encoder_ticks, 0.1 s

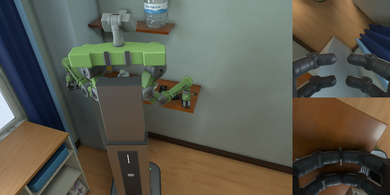R joints 48 -34 63 70 138 122 -97, 299 -441 917, 0 0 -100, -99 -12 0, 0, tips 18 -7 130, 18 7 130, -18 6 130, -18 -6 130. L joints 45 -15 73 60 105 165 -10, 368 484 1070, 1 0 -100, -34 94 0, 14, tips 18 15 131, 18 -14 130, -18 -14 130, -18 15 130. Torso joints 841. Base. Camera -1094 -211 2093, 79 5 -61, 3 -100 -4
2598,1663,2760,2846,3618,3438,943,0,18,-7,130,18,7,130,-18,6,130,-18,-6,130,2562,1877,2884,2732,3244,3925,1929,14,18,15,131,18,-14,130,-18,-14,130,-18,15,130,841,0,0,2048

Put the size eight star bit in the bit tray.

2596,1655,2772,2852,3607,3455,946,0,18,-3,127,18,-1,126,-18,-1,126,-18,1,126,2562,1878,2884,2732,3244,3925,1929,14,18,16,130,18,-15,130,-18,-15,130,-18,15,130,840,0,0,2048
